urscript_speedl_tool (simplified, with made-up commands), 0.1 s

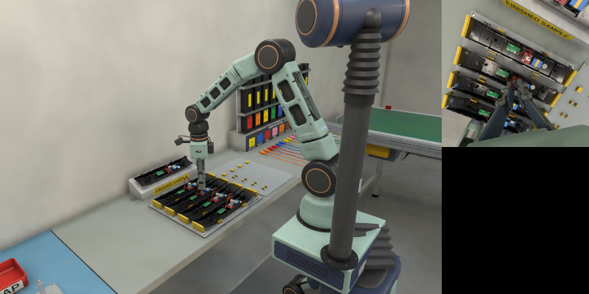R -93 583 1093, 0 100 0, 2 0 100, 10. Base. Camera 1448, -1 37 93, 100 3 0

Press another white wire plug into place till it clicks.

speedl(in_tool([0.000, 0.000, 0.000, 0.00, 0.00, 1.72]), a=5)
rq_move(255)
set_base([0.000, 0.000, 0.00])
